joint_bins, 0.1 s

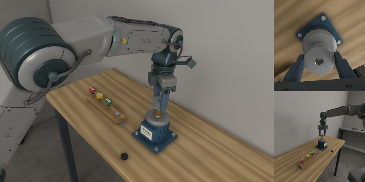R joints 91 29 38 80 -18 76 -149, 286 -499 1032, 1 -2 -100, -99 -10 -1, 55. Torso joints 429. Base. Camera -243 -315 1437, 82 -16 -55, -15 -99 5

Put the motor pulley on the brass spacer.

128 129 128 129 128 126 128 105 128 128 128 128
